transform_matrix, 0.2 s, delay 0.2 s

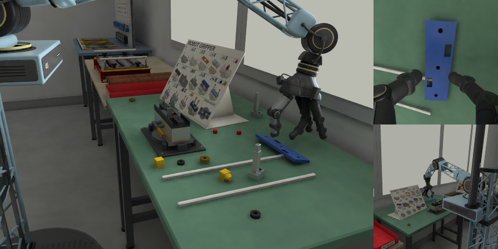R 851 -222 64, -26 -4 -97, 95 17 -26, 46, tips 0 -36 176, 30 124 157, 0 33 178, -30 125 157. Base. Camera 371 -1009 423, 20 91 -36, 98 -21 1
matrix: -0.171 0.952 -0.255 0.851 0.985 0.167 -0.039 -0.222 0.005 -0.258 -0.966 0.064; gripper: 0.046; thumb: 0.000 -0.036 0.176; index: 0.030 0.124 0.157; middle: 0.000 0.033 0.178; ring: -0.030 0.125 0.157
base: 0.000 0.000 0.000

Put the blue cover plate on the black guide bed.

matrix: -0.171 0.952 -0.255 0.850 0.985 0.167 -0.039 -0.222 0.005 -0.258 -0.966 0.039; gripper: 0.047; index: 0.030 0.125 0.156; middle: 0.000 0.034 0.178
base: 0.000 0.000 0.001
